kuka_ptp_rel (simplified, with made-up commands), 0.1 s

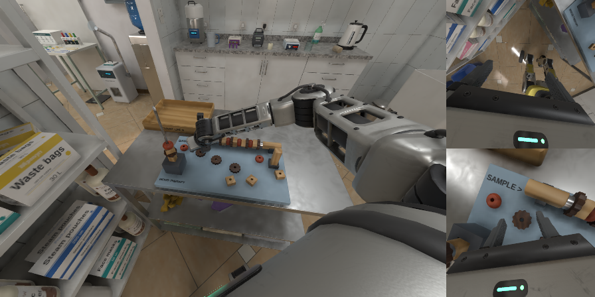R joints 76 32 -103 88 -135 56 75, 566 -145 72, 53 0 -85, 1 -100 0, 63. L joints -6 125 35 120 133 -93 44, 299 271 421, 0 0 -100, 0 -100 0, 110. Torso joints 451. Head -26 47. Camera 112 -35 544, 62 -30 -73, -44 -90 0

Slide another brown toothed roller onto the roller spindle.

R: PTP_REL {A1 -0.33, A2 -0.25, A3 -0.05, A4 -0.55, A5 -0.21, A6 -0.33, A7 0.00}
